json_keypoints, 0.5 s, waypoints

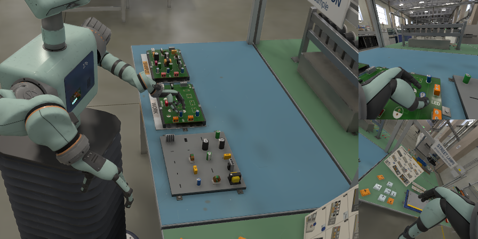R 365 -434 423, 0 0 -100, 100 0 0, 81, tips 13 -10 103, 18 89 104, 3 90 105. L 303 413 53, 63 -32 -71, -46 -89 0, 14, tips 13 -20 104, 13 -58 105, 6 -36 61. Base. Camera 635 -942 1040, -19 78 -60, 96 27 4
{"right": {"points": [364.5, -434.3, 542.5, 314.3, -434.3, 422.5, 414.9, -434.3, 422.6], "thumb": [12.6, -10.3, 103.3], "index": [17.8, 89.0, 104.3], "middle": [3.4, 89.6, 105.3]}, "left": {"points": [227.6, 451.2, 137.9, 294.8, 397.6, 52.5, 310.5, 428.0, 52.6], "thumb": [12.7, -20.4, 104.3], "index": [12.5, -58.1, 105.2], "middle": [5.7, -36.4, 61.4]}, "base": [0.0, 0.0, 0.000]}

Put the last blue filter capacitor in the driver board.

{"right": {"points": [365.2, -434.3, 542.3, 314.9, -434.1, 422.3, 415.5, -434.1, 422.3]}, "left": {"points": [332.7, 336.2, 174.4, 349.8, 276.7, 70.2, 378.8, 295.2, 70.1], "thumb": [12.6, -20.4, 104.3], "index": [12.4, -58.6, 105.4], "middle": [5.6, -36.6, 61.9]}, "base": [0.0, -0.2, 0.000]}
